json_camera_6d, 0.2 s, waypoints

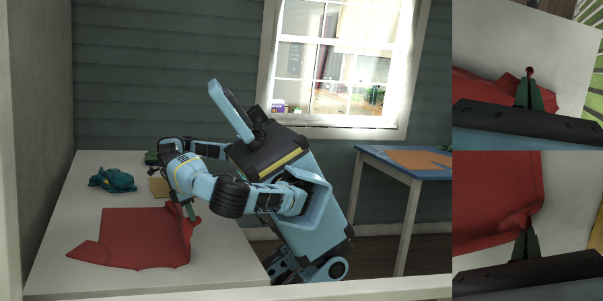R -206 202 1746, 12 95 29, -24 -26 93, 3. L -116 227 1442, 29 90 34, 25 27 -93, 3. Base. Camera 1514, 8 -96 -26
{"right": {"position": [-0.206, 0.202, 1.746], "rotation": [-0.962, 0.185, -0.199, -0.243, -0.260, 0.935], "gripper": 0.003}, "left": {"position": [-0.116, 0.227, 1.442], "rotation": [0.922, -0.356, 0.149, 0.253, 0.266, -0.930], "gripper": 0.003}, "base": [0.000, 0.000, 0.000]}

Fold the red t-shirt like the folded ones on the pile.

{"right": {"position": [-0.218, 0.198, 1.743], "rotation": [-0.954, 0.237, -0.182, -0.243, -0.260, 0.934], "gripper": 0.001}, "left": {"position": [-0.141, 0.220, 1.434], "rotation": [0.916, -0.377, 0.136, 0.246, 0.258, -0.934], "gripper": 0.000}, "base": [0.000, 0.000, 0.000]}
